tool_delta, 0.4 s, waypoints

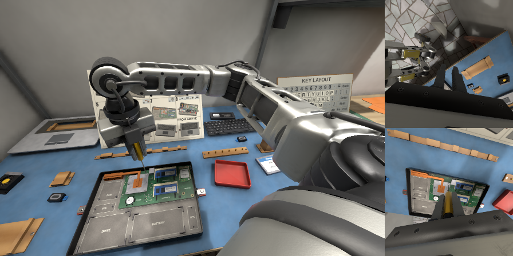R -148 298 257, 0 100 0, 83 0 55, 16. L -381 226 -74, 0 100 0, -75 0 66, 16. Base. Head -39 39. Camera 422, 0 63 78, 100 0 0

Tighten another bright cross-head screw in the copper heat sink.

R500500500500500389484 L500500500 B500500500 E501500
